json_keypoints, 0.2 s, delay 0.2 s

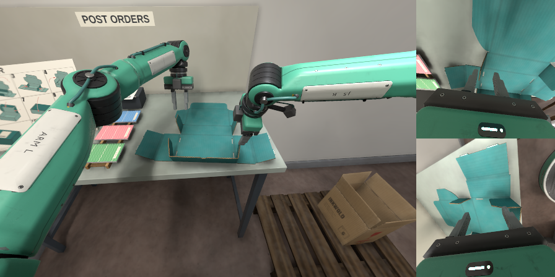R 576 -102 119, 37 8 -92, -93 2 -37, 76. L 755 130 103, -30 0 -95, -3 -100 1, 36. Base. Head 1 41. Camera 140 1 465, 75 2 -66, 2 -100 0
{"right": {"points": [531.0, -111.1, 229.9, 620.3, -102.3, 137.0, 531.5, -100.8, 101.1]}, "left": {"points": [791.4, 129.7, 217.1, 754.1, 101.9, 103.0, 755.9, 157.7, 102.5]}, "base": [0.0, 0.0, 0.000], "head": [0.020, 0.717]}

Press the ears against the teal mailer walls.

{"right": {"points": [529.6, -110.5, 229.6, 618.9, -101.6, 136.6, 530.1, -100.1, 100.8]}, "left": {"points": [789.5, 130.8, 217.3, 752.4, 103.0, 103.1, 754.1, 158.8, 102.7]}, "base": [0.1, 0.0, 0.000]}
